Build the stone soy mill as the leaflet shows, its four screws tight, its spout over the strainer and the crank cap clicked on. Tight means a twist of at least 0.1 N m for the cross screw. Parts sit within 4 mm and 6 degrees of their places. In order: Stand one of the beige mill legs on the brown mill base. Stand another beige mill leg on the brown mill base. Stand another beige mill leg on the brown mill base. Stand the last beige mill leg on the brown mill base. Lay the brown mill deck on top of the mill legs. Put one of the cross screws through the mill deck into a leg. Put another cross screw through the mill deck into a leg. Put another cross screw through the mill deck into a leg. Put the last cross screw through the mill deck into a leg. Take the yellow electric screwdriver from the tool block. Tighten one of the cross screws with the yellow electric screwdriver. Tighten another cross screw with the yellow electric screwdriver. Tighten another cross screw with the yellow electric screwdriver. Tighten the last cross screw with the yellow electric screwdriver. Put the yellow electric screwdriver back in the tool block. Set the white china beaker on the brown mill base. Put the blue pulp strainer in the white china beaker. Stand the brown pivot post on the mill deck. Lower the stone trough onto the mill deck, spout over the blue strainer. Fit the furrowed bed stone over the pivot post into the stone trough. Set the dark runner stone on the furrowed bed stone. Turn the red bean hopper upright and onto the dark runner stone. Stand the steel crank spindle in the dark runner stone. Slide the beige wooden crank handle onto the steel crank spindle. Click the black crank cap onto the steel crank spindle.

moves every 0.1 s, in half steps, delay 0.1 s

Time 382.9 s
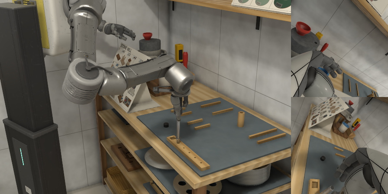C523 R530646550506599509509490599030t515528634i525574636m507574635r489543572e454583476 L473599699555529422425477438073t511494634i526405635m507404636r489456571e348614703

L430530453465490489500
L430532453465490489500
L431534451465490489500
L432536449466488487500
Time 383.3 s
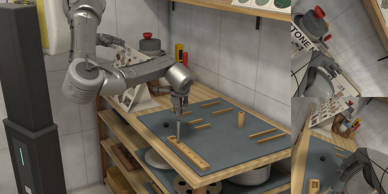C523 R530646550506599509509490599030t515528634i525574636m507574635r489543572e455583476 L457606688564501423428467440073t511494634i526405635m507404636r489456571e327622679

L433536447466486487500
L436540447467486490500
L440542444467486490500e441490387
L445544443468484488500
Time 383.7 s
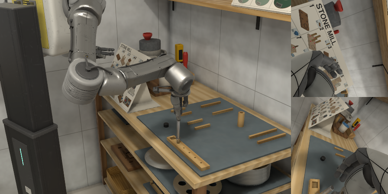C523 R530646550506599509509490599030t515528634i525574636m507574635r489543572e455583476 L446612679570480432431459441073t511494634i526405635m507404636r489456571e315623661

L452544440468482488500
L457546435469482489500
L464546431472484488500
L473542431474484489500
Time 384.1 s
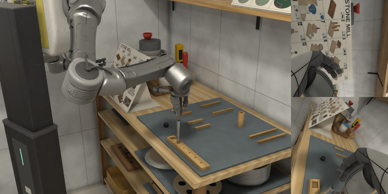C523 R529646550506599509509490599030t515528634i525574636m507574635r489543572e454583476 L435622664576458450435450442073t511494634i526405635m507404636r489456571e305618630

L480532442482488492500
L487522455490492494500
L492512477
hold
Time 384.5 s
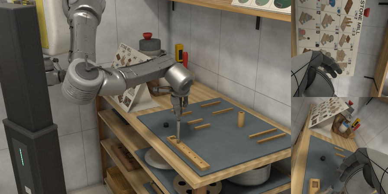C523 R530646550506599509509490599030t515528634i525574636m507574635r489543572e454583476 L433626654577450460437448442073t511494634i526405635m507404636r489456571e306615614

hold
L498500503
hold
hold
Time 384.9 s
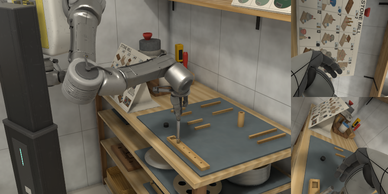C523 R529646550506599509509490599030t515528634i525574636m507574635r489543572e454583476 L432626655577451460437448443073t511494634i526405635m507404636r489456571e306615614

R501498503 L501500503
R502498504
L501502503
hold
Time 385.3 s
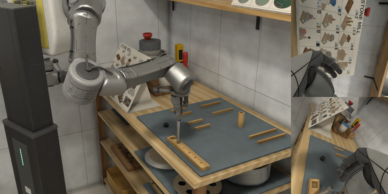C523 R530646550506599509509490599030t515528634i525574636m507574635r489543572e455583476 L433626655577451460437448443073t511494634i526405635m507404636r489456571e306615614

hold
hold
R499514502
R498530503
R498536503
